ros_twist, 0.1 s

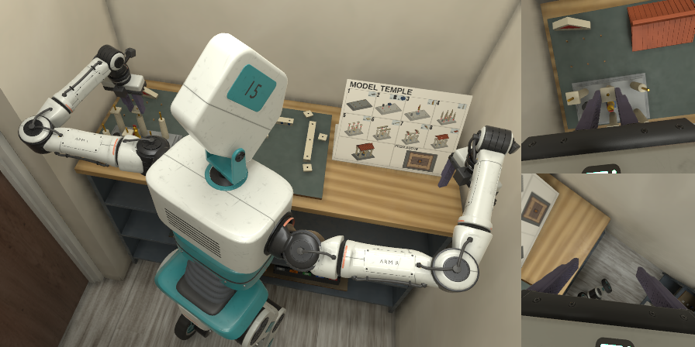R 442 -492 1119, 7 -6 -100, -64 -76 0, 128. L 253 559 1030, 19 9 -98, 41 -91 0, 30. Base. Camera -369 -391 2030, 51 34 -79, 57 -82 2

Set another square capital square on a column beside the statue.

right_twist: {linear: {x: 0.000, y: 0.000, z: 0.000}, angular: {x: 0.00, y: 0.00, z: 0.00}}
right_gripper: {position: 0.128}
left_twist: {linear: {x: -0.003, y: -0.008, z: -0.021}, angular: {x: 0.00, y: 0.00, z: 0.00}}
left_gripper: {position: 0.019}
cmd_vel: {linear: {x: 0.000, y: 0.000}, angular: {z: 0.00}}
